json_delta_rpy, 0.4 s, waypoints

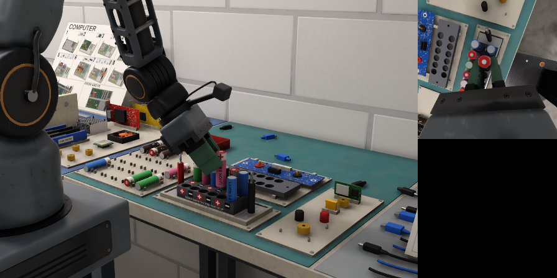R 414 -83 897, 22 -56 -80, -93 -37 1, 16. Base. Camera -319 -603 1213, 78 56 -29, 58 -81 -1

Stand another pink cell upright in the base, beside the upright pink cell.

{"arm": {"position": {"x": -0.3, "y": -0.7, "z": -14.4}, "rotation": {"roll": -0.3, "pitch": -0.1, "yaw": 0.0}, "grip": 0.01}, "base": {"forward": 0.1, "left": 0.0, "turn_left": 0.0}}
